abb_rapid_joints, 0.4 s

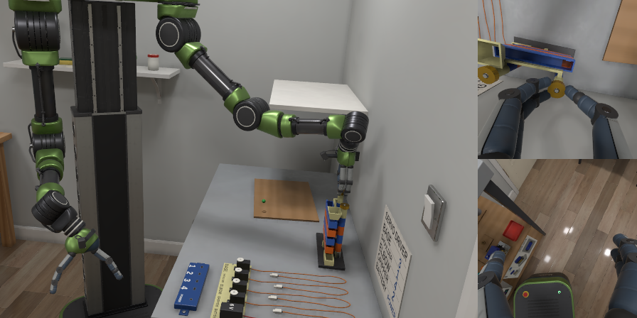R joints 4 -12 95 47 -65 61, 488 -168 810, 50 0 -87, 0 -100 0, 126, tips 0 -88 137, 12 87 139, -12 87 139. L joints 39 45 53 -35 -111 -75, 531 645 1003, 6 -3 -100, -89 46 -7, 20, tips 0 20 146, 12 -18 147, -12 -17 148. Torso joints 715. Base. Camera 1577 -265 1556, -84 42 -33, 43 90 5
T_ROB_R: MoveAbsJ [3.6,-11.8,95.0,47.0,-65.3,61.5], vmax, fine, tool0;
T_ROB_R: g_MoveTo 126.1;
T_ROB_R: Set_thumb [0.0,-88.1,137.5];
T_ROB_R: Set_index [11.5,86.5,138.7];
T_ROB_R: Set_middle [-11.5,87.1,138.6];
T_ROB_L: MoveAbsJ [38.6,45.4,52.8,-35.1,-110.8,-74.8], vmax, fine, tool0;
T_ROB_L: g_MoveTo 19.8;
T_ROB_L: Set_thumb [0.0,19.5,146.3];
T_ROB_L: Set_index [11.5,-17.7,147.4];
T_ROB_L: Set_middle [-11.5,-16.9,147.7];
Set_torso [714.9];
Set_base [0.0,0.0,0.0];

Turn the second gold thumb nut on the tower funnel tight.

T_ROB_R: MoveAbsJ [3.7,-11.8,95.0,47.0,-65.3,61.4], vmax, fine, tool0;
T_ROB_R: Set_thumb [0.0,-88.5,137.2];
T_ROB_R: Set_index [11.5,86.7,139.0];
T_ROB_R: Set_middle [-11.5,87.6,137.9];
T_ROB_L: MoveAbsJ [38.7,36.3,69.1,-32.1,-88.8,-118.5], vmax, fine, tool0;
T_ROB_L: g_MoveTo 2.3;
T_ROB_L: Set_thumb [0.0,1.8,137.5];
T_ROB_L: Set_index [11.5,-5.2,141.7];
T_ROB_L: Set_middle [-11.5,-6.2,141.9];
Set_base [0.0,-0.1,0.0];
